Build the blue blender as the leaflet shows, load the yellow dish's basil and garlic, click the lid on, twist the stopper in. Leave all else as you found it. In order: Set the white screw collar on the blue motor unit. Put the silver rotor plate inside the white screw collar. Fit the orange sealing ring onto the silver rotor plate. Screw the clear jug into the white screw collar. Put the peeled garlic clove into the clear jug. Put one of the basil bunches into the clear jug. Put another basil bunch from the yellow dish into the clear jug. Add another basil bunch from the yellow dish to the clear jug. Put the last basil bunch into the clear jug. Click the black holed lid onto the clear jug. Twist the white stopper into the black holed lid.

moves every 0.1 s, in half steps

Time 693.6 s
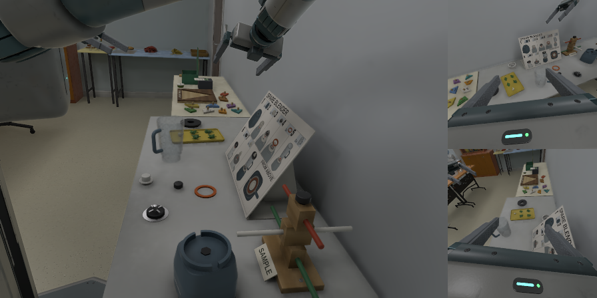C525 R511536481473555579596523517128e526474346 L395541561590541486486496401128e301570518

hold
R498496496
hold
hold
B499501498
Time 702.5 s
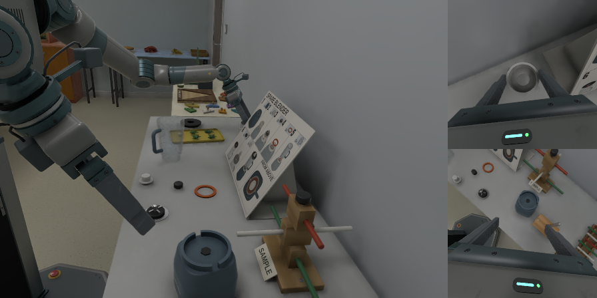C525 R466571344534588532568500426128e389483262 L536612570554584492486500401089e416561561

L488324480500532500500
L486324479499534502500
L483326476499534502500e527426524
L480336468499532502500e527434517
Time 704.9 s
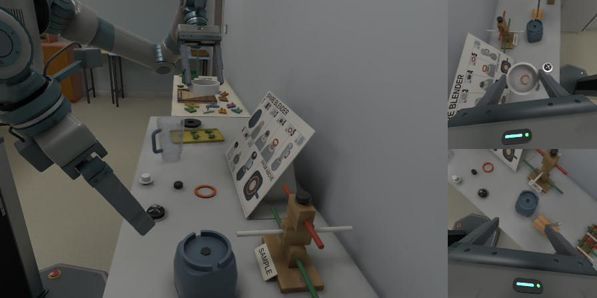C525 R466571344534588532568500426128e389483262 L487550464519585450406500465089e440546554

L447518338497532500500
L460528341497532500500
L473534344497532500500
L485544348499532502500
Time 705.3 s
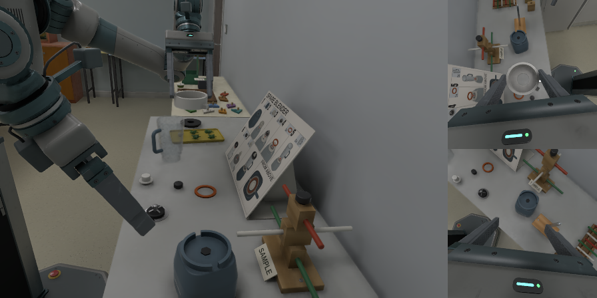C525 R466571343534588532568500426128e389483262 L480554439509585447401500483089e453550536

L496552350500532500500
L508562351498532499500
L518570355498530499500
L529578356498530499500
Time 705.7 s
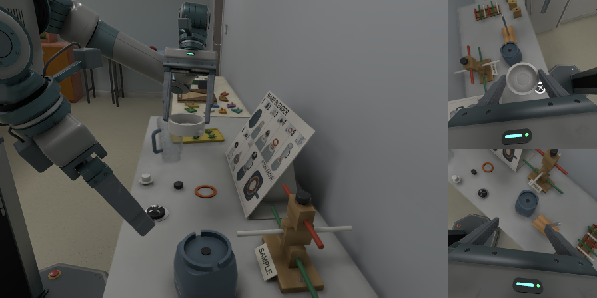C525 R466571343534588532568500426128e389483262 L481563414498585447400499501089e461556516

L535582359498530499500
L543586359498530499500e518526370
L544586360498530499500e515518368
L544588360498530499500e513510364
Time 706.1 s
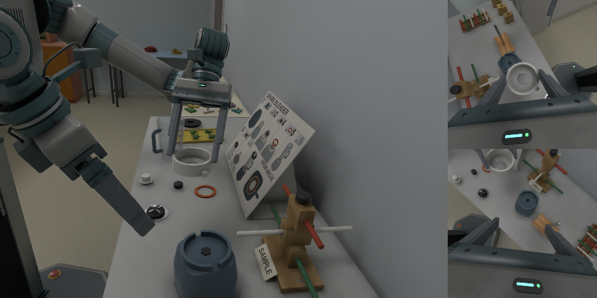C525 R466571343534588532568500426128e389483262 L487577391488584448402498519089e464560495

L543588362500530497500e512498362
L540586372500530497500e506492366
L535584387498526496500
L526576421500518497500
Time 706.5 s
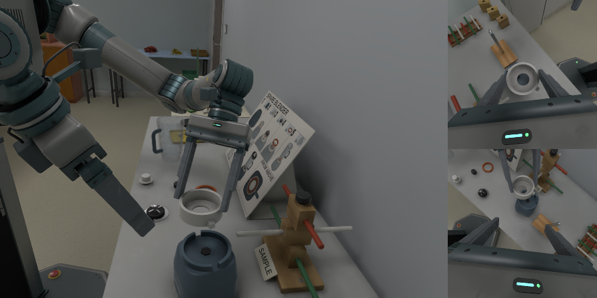C525 R466571343534588532568500426128e389483262 L493591369479584450407498536089e466559473

L517566454
L508544484
L504522498498500499500
hold
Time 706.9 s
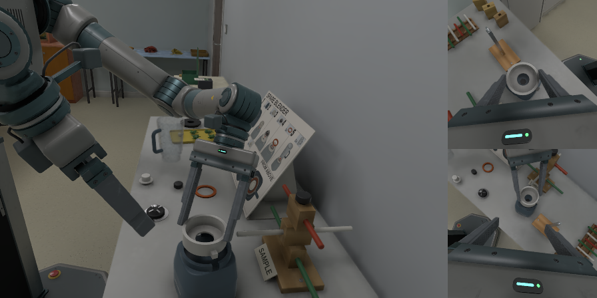C525 R466571343534588532568500426128e389483262 L496600363478585451408499539089e465560466

L499500502
hold
hold
hold
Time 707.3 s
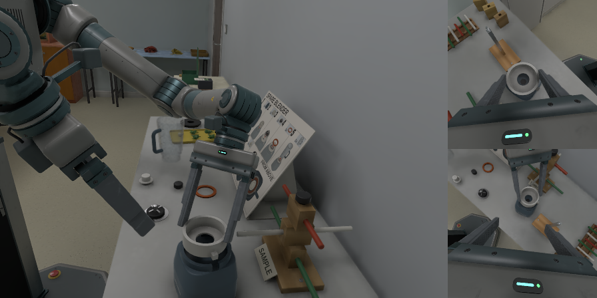C525 R466571343534588532568500426128e389483262 L496600363478584451408499539089e465560466

hold
L499498507
hold
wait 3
L497504503
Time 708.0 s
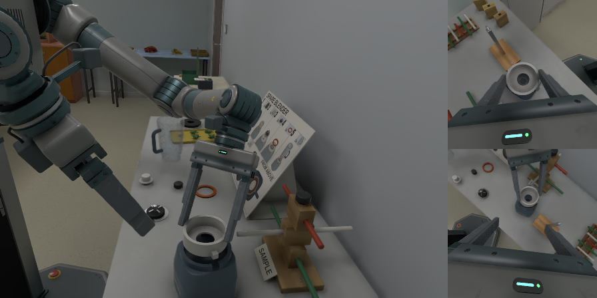C525 R466571343534588532568500426128e389483262 L496600364478584451408499539089e465560467

L497510503
L497512503
hold
L499502502
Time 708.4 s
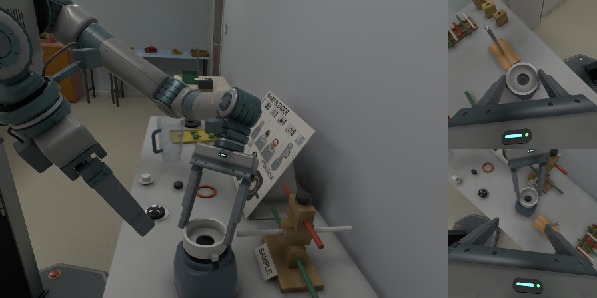C525 R466571343534588532568500426128e389483262 L496602364478584451408499539089e464561467

hold
hold
hold
L499498502501500496500
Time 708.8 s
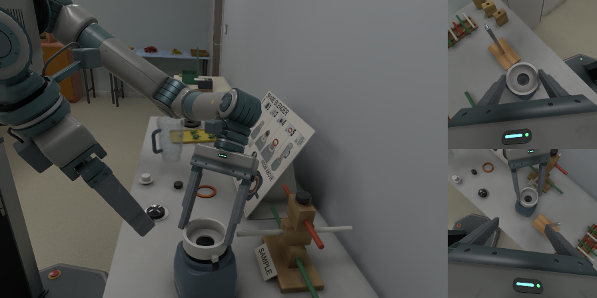C525 R466571343534588532568500426128e389483262 L496602364478584451408499539089e464561467

L500500503503500490500
L500502503507498482500
L500506503508498478500
L497508500508500478500
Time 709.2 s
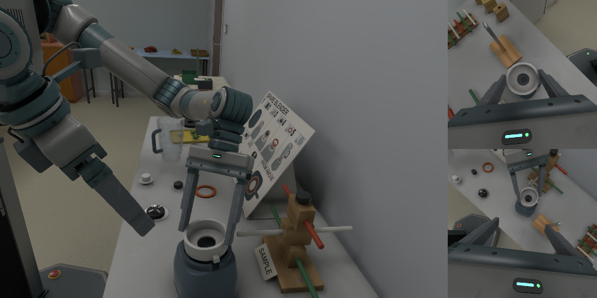C525 R466571343534588532568500426128e389483262 L496603363487588454408506539089e464561468

L497510503507500485500
L497512503
L497510503
L494506501
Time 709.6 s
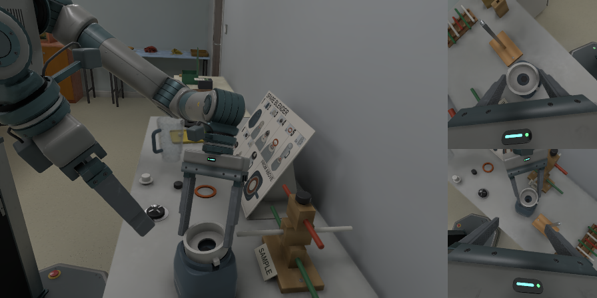C525 R466571343534588532568500426128e389483262 L496605363491589456408510539089e464561468

L494504501499500502500
L494502501497500503500
L496502502494500511500
L499502502492500516500
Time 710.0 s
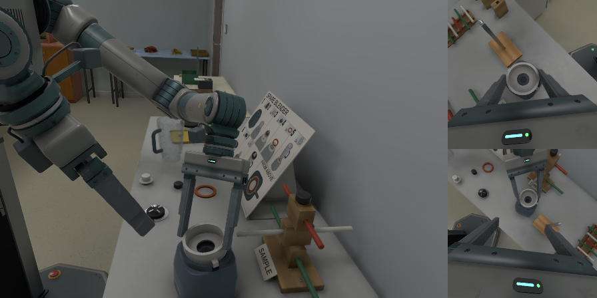C525 R466571343534588532568500426128e389483262 L496606363488588455408508539089e464562468

L500504503489500520500
L500506503490500518500
L500508503491500514500
L500508503
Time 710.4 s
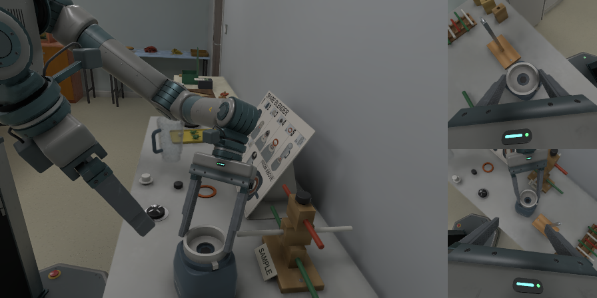C525 R466571343534588532568500426128e389483262 L496608364479584450408500539089e463563467

L500506503
hold
hold
hold
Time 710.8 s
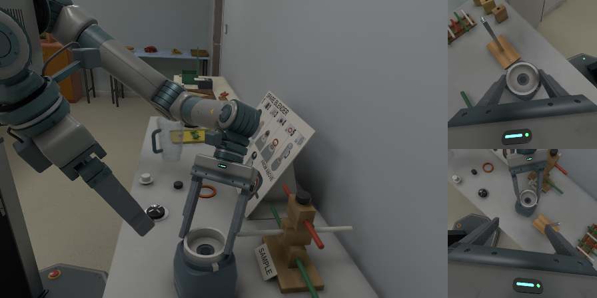C525 R466571343534588532568500426128e389483262 L496608364479584450408500539089e463563467

L500498503500500500519
hold
L499498502
hold
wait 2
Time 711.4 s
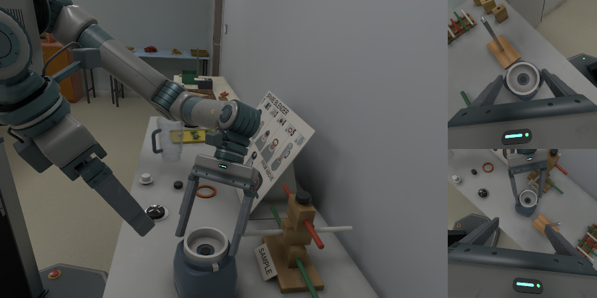C525 R466571343534588532568500426128e389483262 L496608364479584450408500539108e463563467

R494510526500502500460e523514506 L497476503
R492526551500502500460e547536512 L498452506
R500544580499504502460e583548524 L500432526503496500500
R510558598497506500460e615548542 L500428554503492500500
